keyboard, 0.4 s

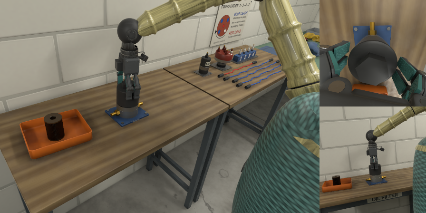R -75 464 797, 0 100 -1, 42 -1 -91, 101. Camera 1428, 6 55 83, 99 -11 0

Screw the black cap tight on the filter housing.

> q40
